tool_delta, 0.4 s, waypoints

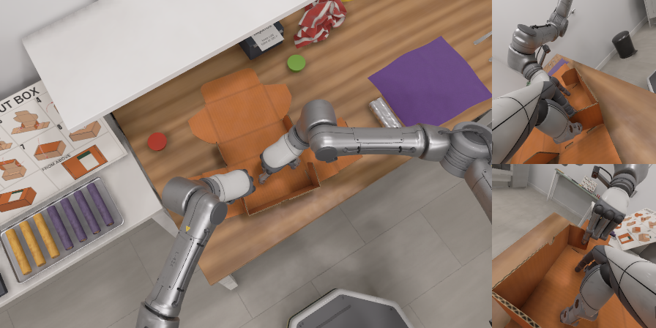R 55 1118 351, 2 100 -6, -92 0 -40, 55, tips 11 2 134, 15 100 136, 7 47 76, -11 44 68. L -45 1076 285, 5 99 14, -91 10 -39, 0, tips 17 -40 133, 18 -57 135, 7 -48 68, -11 -46 60. Base. Camera 1136, -3 95 32, 100 3 0

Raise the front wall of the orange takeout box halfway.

R501498512501501500501t499499500i501500500m500500502r500499502 L522499486500504500510t498511500i498488500m500500502r500502505 B500500500
